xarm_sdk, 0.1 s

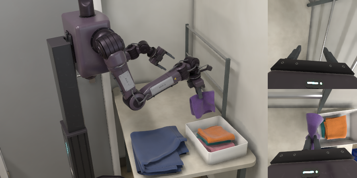R 558 -227 215, 24 -7 -97, -17 -98 2, 10. L 581 145 268, 75 -14 -64, 63 -12 76, 80. Base. Camera -344 -1450 1081, 34 81 -47, 91 -42 -7
right.set_servo_cartesian([558.1, -227.2, 215.3, 178.6, -14.4, -9.7])
right.set_gripper_position(74)
left.set_servo_cartesian([580.8, 145.4, 268.4, 130.1, -0.1, 79.7])
left.set_gripper_position(615)
base.move(0.0, 0.0, 0.0)

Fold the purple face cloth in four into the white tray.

right.set_servo_cartesian([555.8, -247.6, 215.4, 178.6, -14.4, -9.5])
right.set_gripper_position(50)
left.set_servo_cartesian([580.9, 145.5, 268.3, 130.2, -0.1, 79.7])
base.move(-0.1, 0.0, 0.0)
